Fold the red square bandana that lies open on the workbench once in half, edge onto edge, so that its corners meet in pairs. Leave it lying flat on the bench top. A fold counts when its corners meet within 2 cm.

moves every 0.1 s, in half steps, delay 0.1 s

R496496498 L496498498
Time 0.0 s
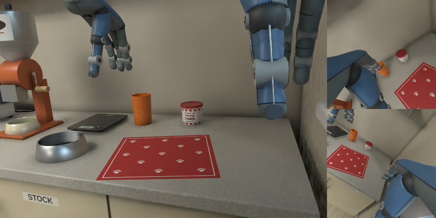C513 R534513334500600500535500594154t526483696i537667699m507668700r478668694e521340283 L460512450500600500465500406154t526517696i537333698m507332700r478331694e376372373

Li499500500m500503500
Li496500500m500531498r500517502
Li493500499m501569477r500566490
Li492500499m503584440r502593454
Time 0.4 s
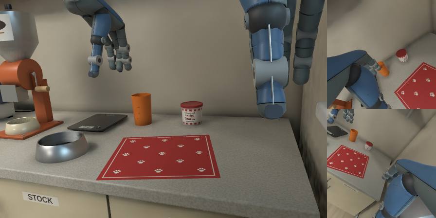C513 R534513334500600500535500594154t526483696i537667699m507668700r478668694e521340283 L460512450500600500465499406139t526517696i533334698m507370694r478360695e376373373

Li494500499m503560434r504577417
Li497500500m503524454r504534428
Lm501506482
Lm500502490r500500490
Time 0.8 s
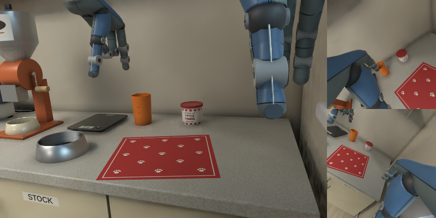C513 R534513334500600500535500594154t526483696i537667699m507668700r478668694e521340283 L460512450500600500465500406111t527518696i527333697m511430627r482436609e376373373

Lm500500493
Ri499500500m500497500 Lr500500499
Ri496500500m500469498r500484502
Ri493500499m501431477r500434490 L496496496
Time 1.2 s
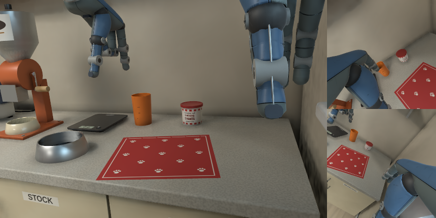C513 R534513334500600500535500594154t526483696i536667698m507658700r478664694e521340283 L460512450500600500465500406110t527518696i527333698m511430620r482436607e376373373

Ri492500499m503415440r502407454
Ri494501499m503440434r504423417
Rm503476454r504466428
Ri499500500m501494482 L496498498
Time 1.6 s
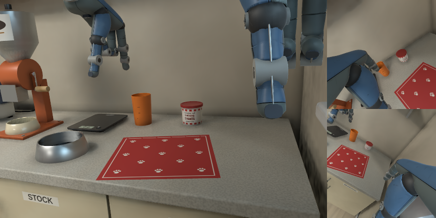C513 R534513334500600500535500594111t526482696i527668697m510571631r481564617e521340283 L460511450500600500465500406110t527518696i527333698m511430620r482436607e376372373

Rm500498490r500500489
Rt500501500i500499500m500500493 Lt500499500
R498498508t500509502i499491503r500500499 L496498496t500491502i499508502
R495498522t500514502i499486502 L498498492t500486502i499511502
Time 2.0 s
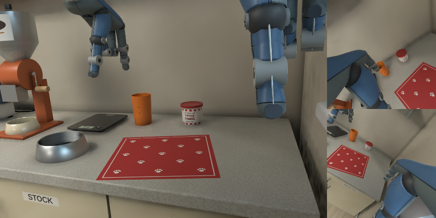C513 R534513334500600500535500594107t526484697i527665698m511570620r482564606e521340283 L460512450500600500465500406107t527516697i527336698m511430620r482436607e376373373

R491500544t500514501i500482501 L499500488t500486501i500510501
R488502561i500488500 L501504484i500512500
R487506585500498498500i500489500 L501508480500498498500i500512500
R484508603502496498500t500500498i500487500 L502512474500496496500t500500498i500512500
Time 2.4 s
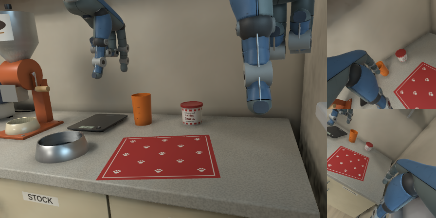C513 R533514344500600499534501594082t527500700i526645700m511570620r482564606e517342289 L461513448500600500466500406083t527500700i526353700m511430620r482436607e378372372

R483510617502494498500t500503498i500488500 L502512470498494494500t500497498i500512500
R480512621502494498500t500510500i500489500 L502516470498494494500t500490500i500512500
R482514621502492498500t500512500i500488500 L502518470498492494500t500488500i500512500
R481518619504490498500t500512500i500488500 L502522472498492494500t500489500i500512500
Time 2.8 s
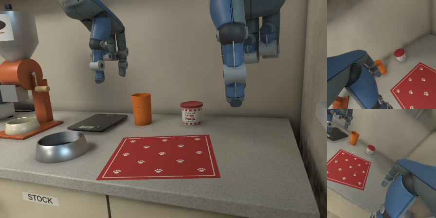C513 R531517366500600498531502595066t527508698i526628700m511570620r482564606e511347300 L462516443504600499469501405067t527492698i527369700m511430620r482436607e380371371

R483522619504488498500t500511500i500489500 L500526470498490492500t500490500i500512500
R483526619504488496500t500511500i500495500 L502530470497488490500t500490500i500505500
R483530619504488496500t500511500i500497500 L500534470497486488500t500490500i500505500
R481534617506486496500t500511500i500498500 L500540472497486486500t500490500i500504500
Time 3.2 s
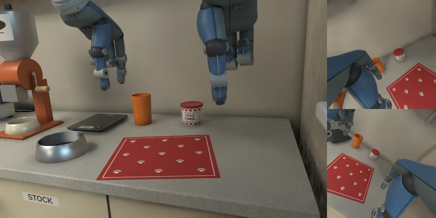C513 R528522387501600497524503597047t527522698i527619700m511570620r482564606e510356311 L464521439510600499476501403050t527479698i527378700m511430620r482436607e380374372

R483540613506484496500t500503500i500499500 L498548474497484486500t500490500
R485546609506484496500t500506499i501490499m500500498r500500498 L498554472495484486500t500498500i500505500m500500499r500500499
R487556605506484496500t500504500i500499500m499500500r500500501 L500564472495484488500t501488498i502515497m500500496r500499496
R486566599506486496500t500509499i500494499m500500499r500500499 L500572474497486488500t500497500i500502500m500500501r500499500
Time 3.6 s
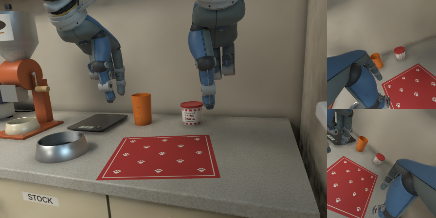C513 R525531408503600497514502599036t527530698i528614699m511570618r482564606e512370321 L465530434519598498486501401036t527470698i528387699m511430618r482435605e378382378

R489578587506488496500t500502500i499504500m500500501r500500501 L499584478497490490500i499496500m500500502r500500501
R489590575 L499594480498492492500t499502501i498492501
R492592558506496498500m500500501 L499596486
R494588538 L499592488
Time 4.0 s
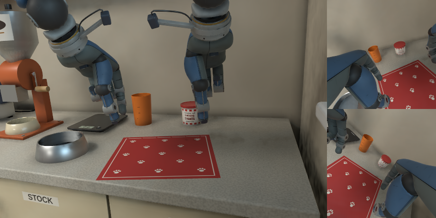C513 R523547423503600497508503600035t527532698i527617699m511570619r482564606e513388330 L465547431523597498492500400036t526468698i527383699m511430620r482435606e378396383

R499572520 L498574492
R500554506 L498556494
R500532500 L496534494
R498514496 L496514498
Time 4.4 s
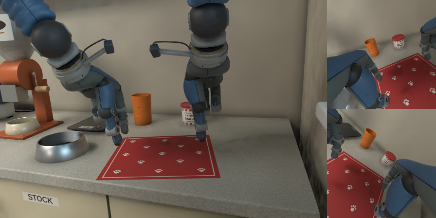C513 R523558426503600499508501600036t527532698i527617699m511570619r482564606e513399334 L466559430523597498492500400036t526468698i527383699m511430620r482435606e380406386

hold
hold
hold
hold
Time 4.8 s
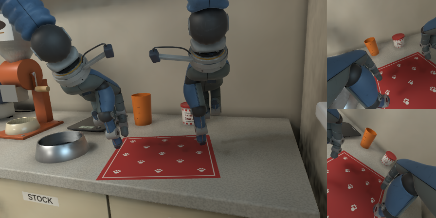C513 R523559426504600500508500600036t527532698i527617699m511570619r482564606e513399335 L465559430524597499492500400036t526468698i527383699m511430620r482435606e380407386

hold
hold
R498494496 L496494496
R496492496
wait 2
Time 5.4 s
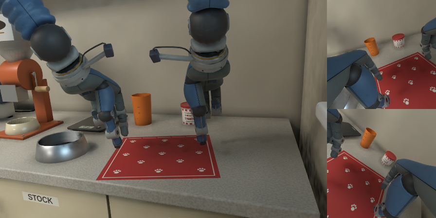C513 R523558426504600500508500600036t527532698i527617699m511570619r482564606e513399335 L465559430524597499492500400036t526468698i527383699m511430620r482435606e380407386

hold
hold
R500508498 L498508498e502524504
R500520498 L500520498
R500538498 L500538500
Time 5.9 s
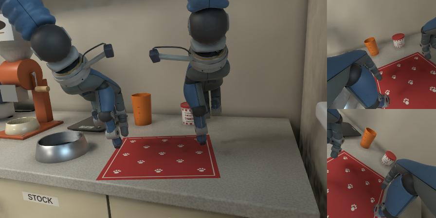C513 R523560426504600500508500600036t527532698i527617699m511570619r482564606e513400335 L465560430523597498492500400036t526468698i527383699m511430620r482435606e380409386

R498548500 L500546500
R498544500 L498542500
R498532498 L498530498
R498516498 L496516498
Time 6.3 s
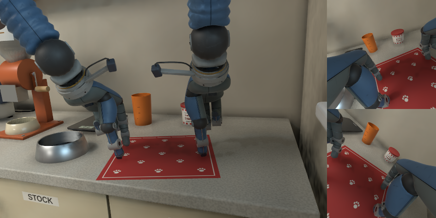C513 R524568426504600499508500600036t527532698i527617699m511570619r482564606e514407337 L466568431523597498492500400036t526468698i527383699m511430620r482435606e381416387

R496510496 L496510496
L496508496
hold
L498508498
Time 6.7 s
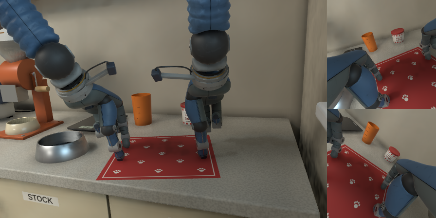C513 R524569426504600500508500600036t526532698i527618699m511570619r482564606e514409337 L466569430524597498492500400035t527467698i527383699m511430620r482435606e381416387

Rt500499501 Lt500502500
hold
Rt500504501i500497501 Lt499495500i500503500
Rt500506500 Li500504500
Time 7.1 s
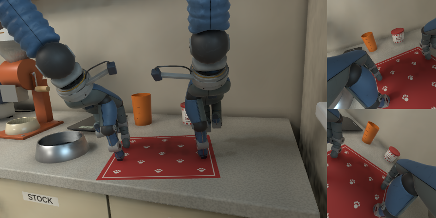C513 R524569426504600500508500600035t526532698i527617700m511570619r482564606e514409337 L466569431523597498492499400035t527468698i527383699m511430620r482435606e381416387

Rt500508499i500496500 L498506496
Rt500508500i501493500 Lt500494500i501504500
Lt500494500i501504500
Rt501506500i501493500 Lt500493500
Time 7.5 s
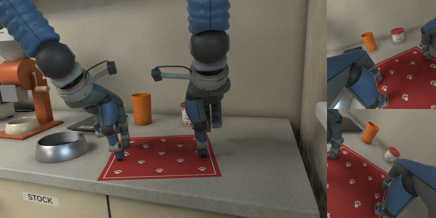C513 R524569426504600500508500600028t526537699i527613700m511570619r482564606e514409337 L466569430523597497492499400031t526465698i528387700m511430620r482435606e381416387

Rt501507499i501492499 Li500504500
Rt501507499i501492499 Lt500493499
Lt500492499i500504500
Rt500505500i500495500 Li500504500
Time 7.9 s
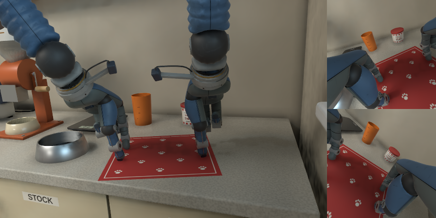C513 R524569426504600500508500600021t526542698i528607700m511570619r482564606e514409337 L466569430523597497492499400027t527463698i528391700m511430620r482435606e382416387

Rt500505500i500495500 Li500504500
Rt500505500i500495500 Li500504500
Rt501506500i501494500 Lt500493499i500504500
Rt500506500i501493500 Li500504500
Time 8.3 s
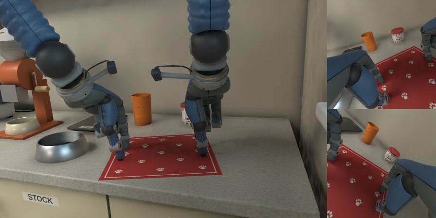C513 R524569426504600500508499600016t526545699i528605701m511570619r482564606e514409337 L466569430523597497492499400023t527462698i528396700m511430620r482435606e382416387

Rt500507499i501492499 Lt499498499i500504500
Rt500507499i501491499 Li500504500
Rt500506499i501492499 Li500505500
Ri501494500 Lt500499500i501505500
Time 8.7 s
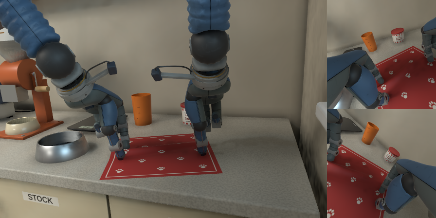C513 R524569427504600501508499600005t526553698i529598700m511570619r482564606e514409337 L466569430523597498492499400022t527462698i529400700m511430620r482435606e382416387

Rt500503500i501493500 Li501505500
Rt500503500i501493499 Li501505500
R497508490t500503500i501491499 Li500505500
Rt500504500i501491499 Lt499499500i500505500
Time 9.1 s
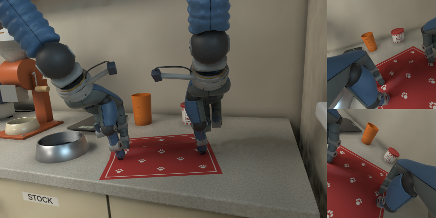C513 R524569427504600502508498600000t526557698i529594701m511570619r482564606e514409337 L466569430523597498492499400018t527462698i530406700m511430620r482435606e381416387

Rt500504500 Li500505500
Rt500504500i501491499 Li501505500
Rt500504500i501492499 Li501506500
Rt500504500i502491498 Li501506500
